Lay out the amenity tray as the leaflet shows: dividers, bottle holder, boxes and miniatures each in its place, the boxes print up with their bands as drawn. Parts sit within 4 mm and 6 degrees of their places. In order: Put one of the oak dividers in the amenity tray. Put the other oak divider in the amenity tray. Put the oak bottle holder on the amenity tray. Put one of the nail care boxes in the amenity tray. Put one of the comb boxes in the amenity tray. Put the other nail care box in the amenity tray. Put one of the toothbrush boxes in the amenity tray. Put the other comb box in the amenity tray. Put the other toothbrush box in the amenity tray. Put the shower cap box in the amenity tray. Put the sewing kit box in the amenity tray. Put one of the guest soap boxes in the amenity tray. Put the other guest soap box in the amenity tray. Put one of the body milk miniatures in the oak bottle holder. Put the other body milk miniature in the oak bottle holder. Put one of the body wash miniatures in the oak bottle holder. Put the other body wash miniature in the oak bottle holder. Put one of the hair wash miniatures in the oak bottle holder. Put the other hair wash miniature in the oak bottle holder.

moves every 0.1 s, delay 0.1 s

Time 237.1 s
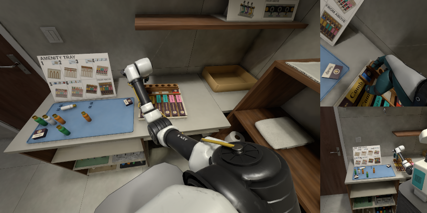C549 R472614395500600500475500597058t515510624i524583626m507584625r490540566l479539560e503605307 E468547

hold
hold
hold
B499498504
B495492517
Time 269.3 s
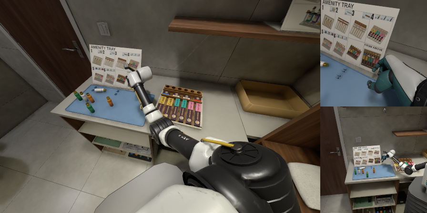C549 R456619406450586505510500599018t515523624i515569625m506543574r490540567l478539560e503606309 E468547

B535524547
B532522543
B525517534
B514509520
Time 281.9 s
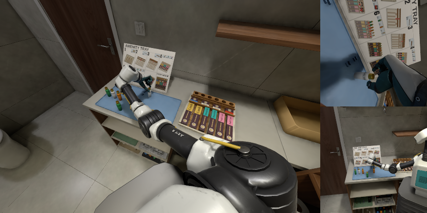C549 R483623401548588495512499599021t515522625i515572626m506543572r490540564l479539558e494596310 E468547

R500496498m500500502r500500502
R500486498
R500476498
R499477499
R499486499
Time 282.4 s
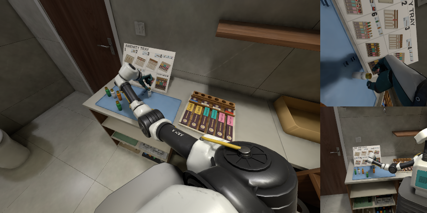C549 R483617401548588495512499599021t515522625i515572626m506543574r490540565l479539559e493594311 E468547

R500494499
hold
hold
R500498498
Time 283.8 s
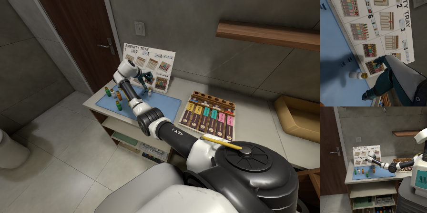C549 R483615401548588495512499599096t515489623i524605624m506600625r490540565l479539559e493593311 E468547

hold
hold
hold
R500498498500500502500t500517502i500484502m500488500
R500497498501499505500
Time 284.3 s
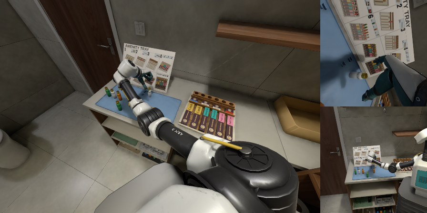C549 R483615401548588495512499599096t515488623i524605624m506606626r490540565l479539559e493594311 E468547

R502497498501499509500t500515501i500486501m500489500
R502497498502500513500t500510500i500491500m500489500
R503497499502500516500t500510500i500491500m500488500
R503498498502500518500t500513500i500491500m500488500
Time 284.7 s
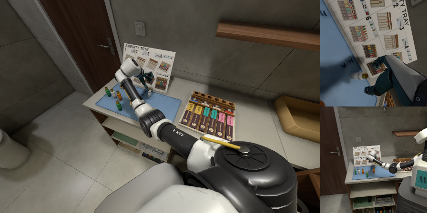C549 R483615401535593497512499599066t515507625i524586626m506590626r490540565l479539559e496598310 E468547

R503497498502500519500t500511500i500491500m500488500
R503498498501500519500t500509499i500488499m500488499
R503497498501500516500t500499499i500498499m500498499
R502498498501500513500t500502499i500497499m500498499r500500499l500500499
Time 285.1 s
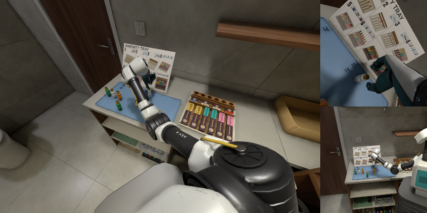C549 R484615401510599499512500599039t515520624i524573626m506575625r490540565l479539559e503603310 E468547

R500501498501500508500t500502500i500496500m500496500r500500501l500500501
R500503499i500496500m500496500
R500504499500500501500t500503500i500496500m500496500l500500501
R500503499t500501500i500499500m501500500
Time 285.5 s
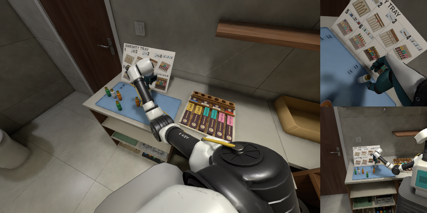C549 R484616401501600500512500599035t515522624i524570625m506572625r490540566l479539560e505605310 E468547

Rt500502500i500499500m500499500r500500498l500500498
Rt500501500r500500499l500500499
Rt500502500i500499500m500499500r500500498l501500498
Rt500501500r500500501l501500501
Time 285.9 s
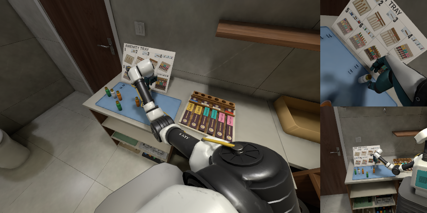C549 R484617401500600500512500599029t515525624i524568625m506570625r490540565l479539559e506605309 E468547

Rt500503500i500499500m500499500r500500499l500500499
R499498498t500502500r500500501l500500501
Rt500506499i499497500m500497500r500500499l500500499
R498503497t500499500i500501500m500499500r500500501l500500501
R499512498
R499515498
R500511499
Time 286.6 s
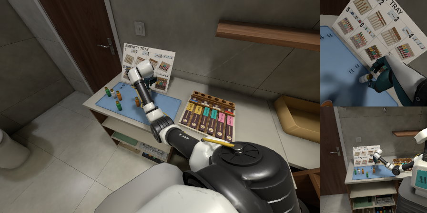C549 R483620400500600500512500599028t515525624i524569625m506569625r491540565l478539559e506607308 E468547

R500504499
hold
hold
Rt500505500i498498500m499497500
Rt500504501i498497500m499496499
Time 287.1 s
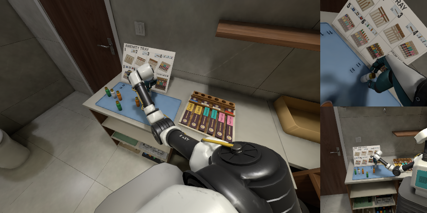C549 R483623400500600500512500599029t515525624i524569625m506569625r490540566l478539559e506607308 E468547

Rt500504501i499497500m499495499
Rt501505500i500496499m499495498
Rt501506500i500496499m499496499
Ri500496500m499496499
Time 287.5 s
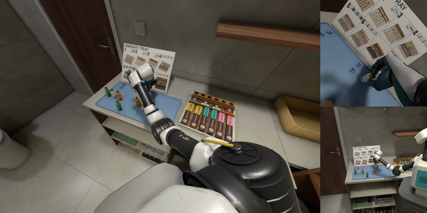C549 R483623400500600500512500599018t516531625i522565625m505563623r490540566l478539559e506607308 E468547

Rt500502500i500497500m499496499
Rt500502499i499496499
Ri499495499m500496499
Rt499502499i499495498
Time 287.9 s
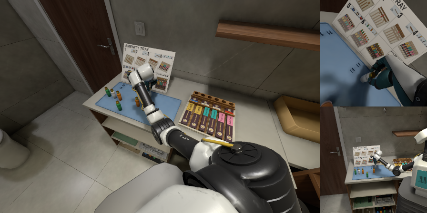C549 R483623400500600500512500599013t516532625i522562624m504560623r490540566l478539559e506607308 E468547

Rt499504499i499495498m500497499
Rt499507498
Rt500510498
R500495498
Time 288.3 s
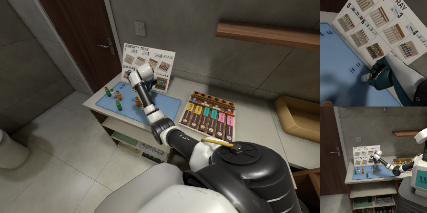C549 R483623400500600500512500599012t515532625i521560624m503558622r490540566l478539559e506607308 E468547

R500489498
R501477499
R505465500
R515460502
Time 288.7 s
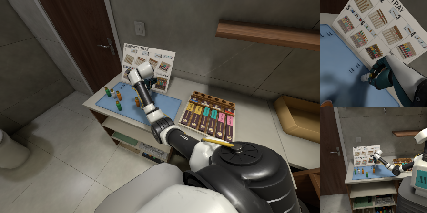C549 R484617400500600500512500599012t515533625i521560624m503559622r490540566l478539559e506605310 E468547

R529463504
R541474502
R549484497
R551494492500501500500
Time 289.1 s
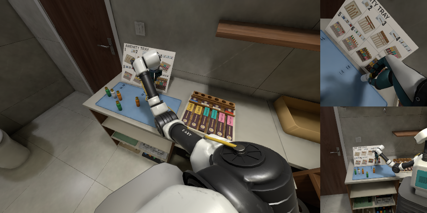C549 R496605402500600500512500599012t515533625i521560624m503559622r490540566l478539559e516604316 E468547

R552497489
R554498494
R558498503
R562498519
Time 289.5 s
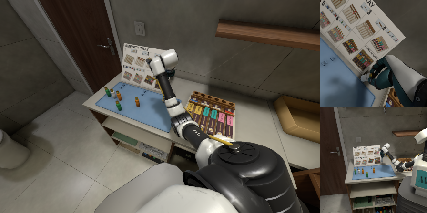C549 R517605399500600500513500599012t515533625i521560624m503559622r490540566l478539559e538606317 E468547

R566498537
R560497544
R545497539
R526497526501501500500
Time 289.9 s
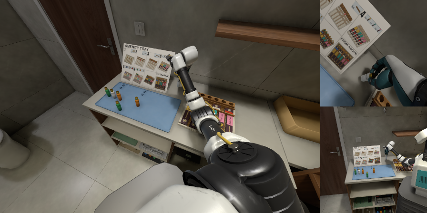C549 R542605413500600499513501599012t515533625i521560624m503559622r490540566l478539559e553596322 E468547

R511497512
R502498502501500500500
hold
hold
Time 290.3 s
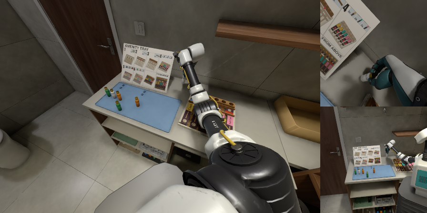C549 R547605419500600500513500599012t515533625i521560624m503559622r490540566l478539559e554594324 E468547

hold
hold
R498498499
hold
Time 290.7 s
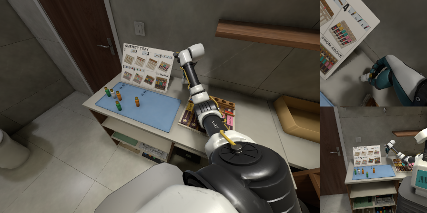C549 R547605419500600500513500599012t515533625i521560624m503559622r490540566l478539559e554594324 E468547

hold
R499498499
hold
hold
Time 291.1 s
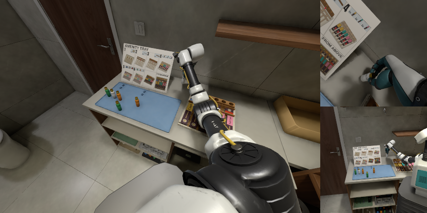C549 R546605419500600500513500599012t515533625i521560624m503559622r490540566l478539559e553594324 E468547

B499500499
B494498490
B485495475
B474492458
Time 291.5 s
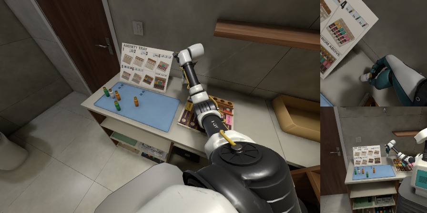C549 R547605418500600500513500599012t515533625i521560624m503559623r490540566l478539559e556594322 E468547

B465490445
B460489437
B460489437
B464490443
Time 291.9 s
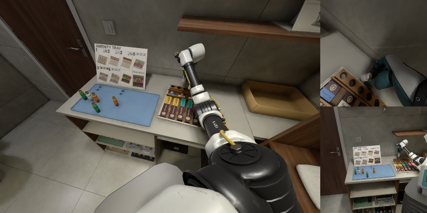C549 R547605418499600500513500599012t515533625i521560624m503559622r490540566l478539559e553594324 E468547

B471491453
B481494468
B492498486
hold
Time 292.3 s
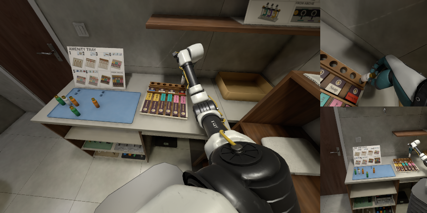C549 R545604419499600501513500599012t515533625i521560624m503559622r490540566l478539559e551594325 E468547

hold
hold
hold
hold
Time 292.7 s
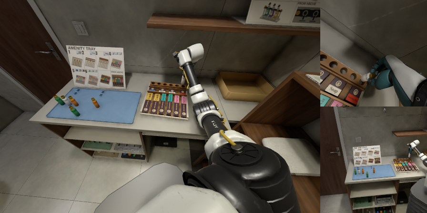C549 R546605419500600500513500599012t515533625i521560624m503559623r490540566l478539559e554594323 E468547

hold
hold
hold
hold
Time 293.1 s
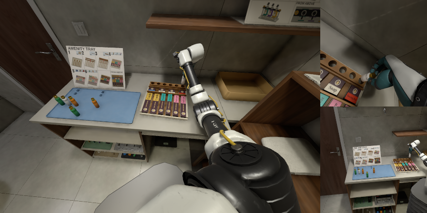C549 R546605419500600500513500599012t515533625i521560624m503559623r490540566l478539559e553594324 E468547

hold
R502498499498500501500
R503498500496500503500
R505497501493500505500
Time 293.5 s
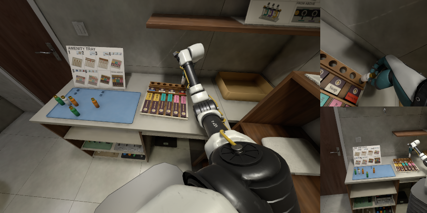C549 R547605419498600497513503599012t515533625i521560624m503559623r490540566l478539559e553592325 E468547

R506497502491500507500
R506498501492500506500
R503500500
R501506499499500501500
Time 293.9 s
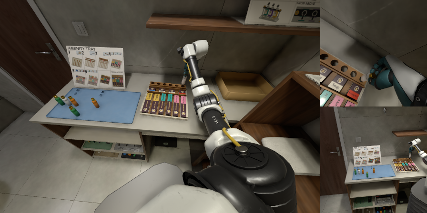C549 R549605420490599487512514598012t515533625i521560624m503559622r490540566l478539559e552587328 E468547

R500511498
R500511498
R500505498500500500500
hold
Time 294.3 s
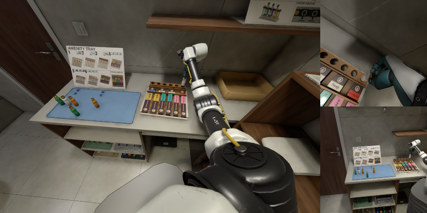C549 R549610420490599487512514598012t515533625i521560624m503559622r490540566l478539559e553588327 E468547

hold
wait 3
R501498498
hold
hold
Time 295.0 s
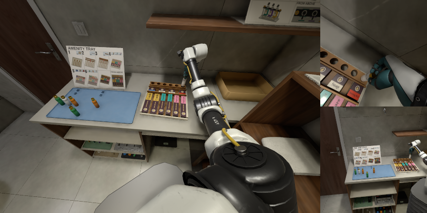C549 R549610420490599487512514598012t515533625i521560624m503559622r490540566l478539559e553588327 E468547

hold
R501500498
R502501498
R502502498
R501501499
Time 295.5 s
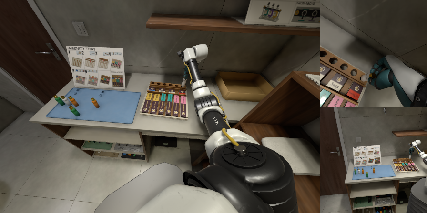C549 R550611420490599487512514598012t515533625i521560624m503559622r490540566l478539559e554589327 E468547

R500501499
R500501499
R500501498
R499501498501500499500
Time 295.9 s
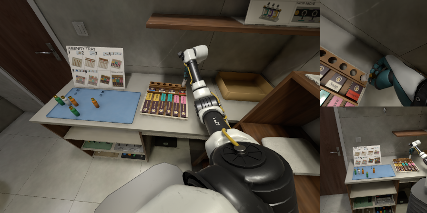C549 R550612420490599487512514598012t515533625i521560624m503559623r490540566l478539559e554589326 E468547

R498500497502500497500
R496501496503499496500
R497501496503500496500
R498500497
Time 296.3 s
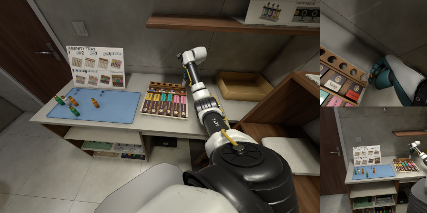C549 R549613419494599490512511599012t515533625i521560624m503559623r490540566l478539559e554592325 E468547

R499499497501500499500
hold
hold
R500497499
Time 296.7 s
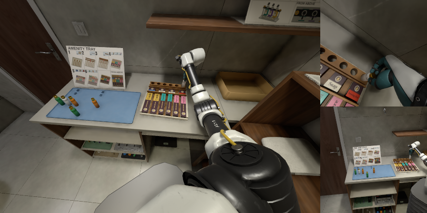C549 R549614419496599491512510599012t515533625i521560624m503559623r490540566l478539559e554593324 E468547

hold
hold
R497503497502500498500
R495509495504500496500
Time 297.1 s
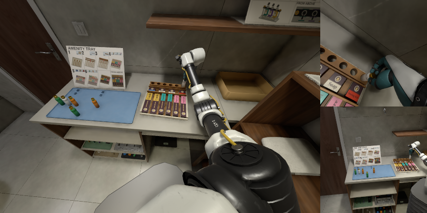C549 R549614419496600492513509599012t515533625i521560624m503559623r490540566l478539559e554593324 E468547

R495514495503500496500
R497514496502500497500
R498510497
R499506498
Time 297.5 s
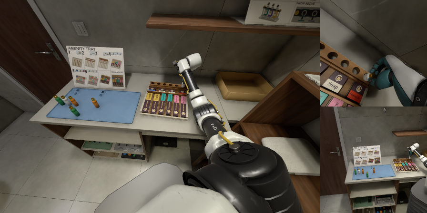C549 R548620418501600495513505599012t515533625i521560624m503559623r490540566l478539559e554598321 E468547

R500502499
R500501499
hold
hold
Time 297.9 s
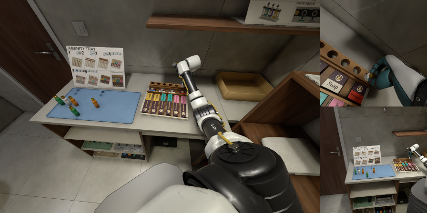C549 R548621418501600495513505599012t515533625i521560624m503559623r490540566l478539559e554598321 E468547

Rt499501499i500497499m500498499
Rt500501500i500499500m500499500
Rt500499500i500501500m500501500
Rt500498500i500504500m500504500
Rt500496499i500506500m499506500
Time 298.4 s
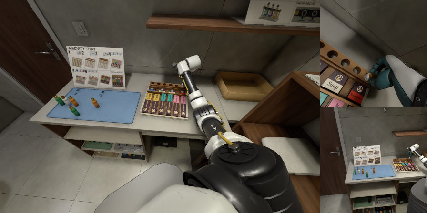C549 R548621418501600495513505599015t515531625i521562624m503560622r490540566l478539559e554598321 E468547

Rt500493500i501508501m501509502
Ri502505501m502505502
Rt500497500i502501501m503503502
R500496498m502501501
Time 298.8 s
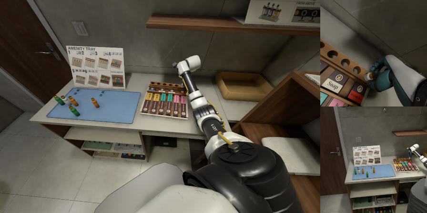C549 R548621418501600495513505599028t515525625i523569625m505567624r490540566l478539559e554598321 E468547

R500490498i501499501
R499482498
R497469499501501500500
R495462500501504500500
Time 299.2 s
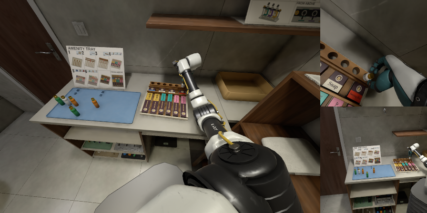C549 R547616418501600495513505599028t515525625i524568626m506568625r490540566l478539559e553596322 E468547

R486466503502512500500
R477477504503518500500i500501500
R474488504503518500500
R480494503503514499500
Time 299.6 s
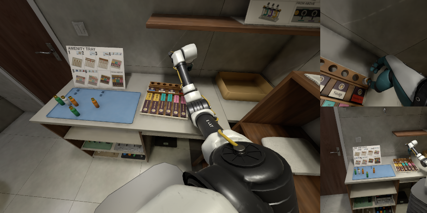C549 R540606420500600499533501595028t515525625i524568626m506568625r490540566l478539559e542593326 E468547

R490497501502508499500
hold
R500498499
hold
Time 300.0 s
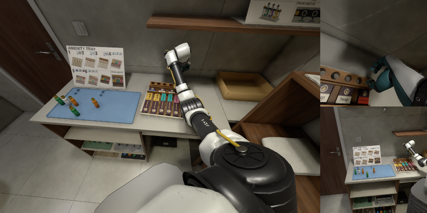C549 R538606421500600500539500592028t515525625i524569626m506568625r490540566l478539559e538593326 E468547

hold
R499498498500500500500 B501501503
B503505511
B507511522
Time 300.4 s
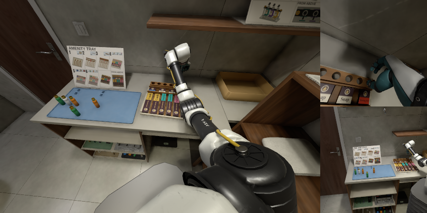C549 R537606421500600500539500592028t515525625i524569626m506568625r490540566l478539559e537593326 E468547

B510518534
R496497499 B513523545
B515528555
B518532563
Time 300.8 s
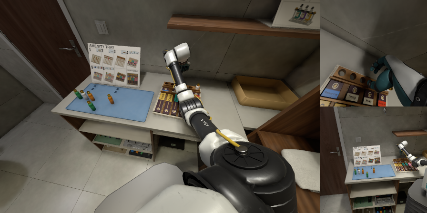C549 R537606421500600500539500592028t515525625i524569626m506568625r490540566l478539559e536593326 E468547

B519534568
B520537573
B520538575
B520538576
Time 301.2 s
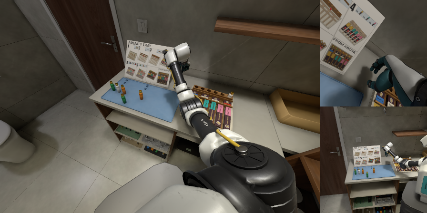C549 R538606421500600500539500592028t515525625i524569626m506568625r490540566l478539559e537593326 E468547

B520538574
B520537571
B518533566
B516530560
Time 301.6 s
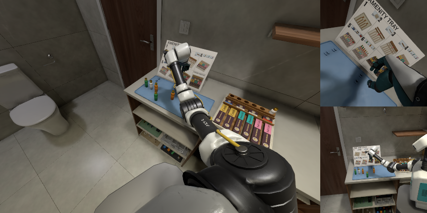C549 R538606421501600500539500592028t515525625i524569626m506568625r490540566l478539559e539593326 E468547

B514525550
B512520541
B508515530
B505509518
